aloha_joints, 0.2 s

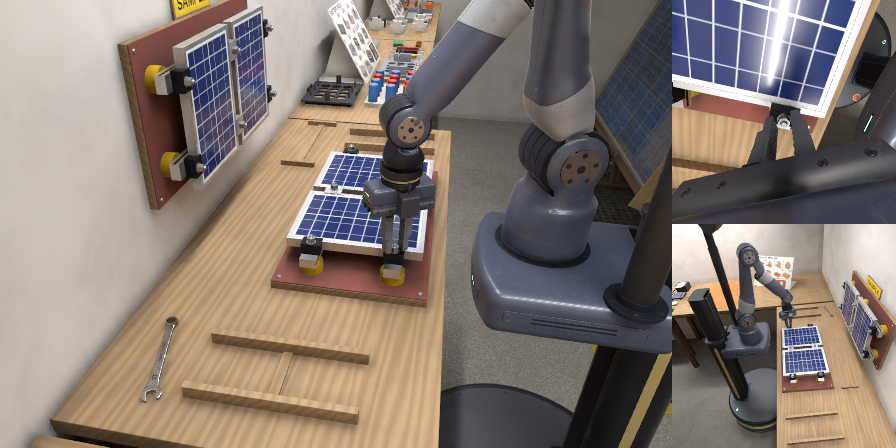R joints -19 19 124 0 37 -101, 316 90 93, 0 0 -100, -86 -51 0, 20. Torso joints 533. Base. Camera 258 873 604, 17 -84 -52, -98 -21 1
[-0.337, 0.331, 2.157, -0.002, 0.649, -1.765, 0.18, 0.533, 0.000, 0.000, 0.000]

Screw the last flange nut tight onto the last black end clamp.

[-0.339, 0.333, 2.155, -0.003, 0.649, -1.710, 0.00, 0.533, 0.000, 0.000, 0.000]
